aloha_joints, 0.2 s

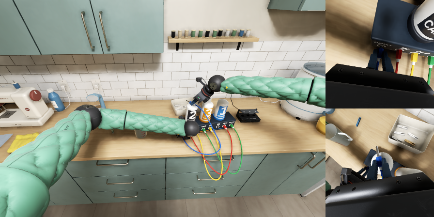R joints 93 41 -106 96 -87 42 -4, 884 -109 240, 30 46 -83, 84 -54 0, 13. L joints 70 19 -100 96 -144 82 104, 785 -56 44, 53 15 -84, 29 -96 1, 15. Torso joints 893. Base. Head 6 38. Camera 144 5 756, 79 8 -61, 10 -99 0
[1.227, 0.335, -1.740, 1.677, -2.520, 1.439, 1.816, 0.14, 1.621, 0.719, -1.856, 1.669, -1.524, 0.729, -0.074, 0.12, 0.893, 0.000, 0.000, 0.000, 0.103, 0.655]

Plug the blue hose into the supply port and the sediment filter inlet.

[1.232, 0.336, -1.741, 1.645, -2.536, 1.426, 1.803, 0.00, 1.608, 0.705, -1.869, 1.654, -1.527, 0.735, -0.074, 0.00, 0.892, 0.000, 0.000, 0.000, 0.101, 0.655]
